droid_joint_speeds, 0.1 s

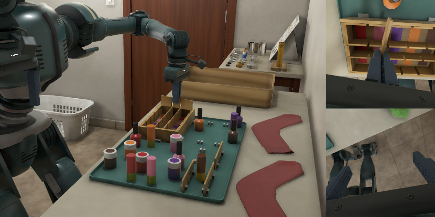R joints 117 76 -89 128 -67 107 -124, 310 -301 270, 0 0 -100, 0 -100 0, 110. L joints 81 84 -85 122 -93 87 37, 350 370 104, 0 1 -100, -1 -100 -1, 3. Torso joints 382. Base. Camera 886 -786 520, -43 84 -33, 89 46 2

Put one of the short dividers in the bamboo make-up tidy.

[0.00, 0.00, 0.00, 0.00, 0.00, 0.00, 0.00, 0.00, -0.09, 0.34, -0.04, 0.10, -0.03, -0.16, 0.26, 1.00, 0.000, 0.000, 0.000, 0.00]
